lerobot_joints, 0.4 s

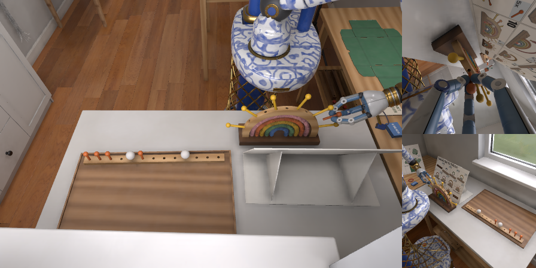R joints -64 57 -13 92 -22 82 124, 354 195 137, 2 -86 -51, 52 -43 74, 3, tips 0 -7 147, 10 6 147, -8 5 147. Torso joints 566. Base. Camera 945 -198 836, -59 -6 -81, -4 100 -4
{"j1.pos": -64.3, "j2.pos": 57.5, "j3.pos": -13.1, "j4.pos": 91.7, "j5.pos": -22.4, "j6.pos": 82.3, "j7.pos": 123.9, "grip.pos": 2, "thumb_x.pos": 0.0, "thumb_y.pos": -6.9, "thumb_z.pos": 146.8, "index_x.pos": 10.4, "index_y.pos": 6.3, "index_z.pos": 146.5, "middle_x.pos": -7.9, "middle_y.pos": 4.8, "middle_z.pos": 146.9, "t1.pos": 565.9, "forward.pos": 0.0, "left.pos": 0.0, "turn_left.pos": 0.0}

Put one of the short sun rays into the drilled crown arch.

{"j1.pos": -64.6, "j2.pos": 58.2, "j3.pos": -13.4, "j4.pos": 92.4, "j5.pos": -22.7, "j6.pos": 82.4, "j7.pos": 124.5, "grip.pos": 0, "thumb_x.pos": 0.0, "thumb_y.pos": -1.9, "thumb_z.pos": 144.5, "index_x.pos": 3.0, "index_y.pos": 2.2, "index_z.pos": 142.4, "middle_x.pos": 0.9, "middle_y.pos": 1.5, "middle_z.pos": 142.1, "t1.pos": 565.9, "forward.pos": 0.0, "left.pos": 0.1, "turn_left.pos": 0.0}
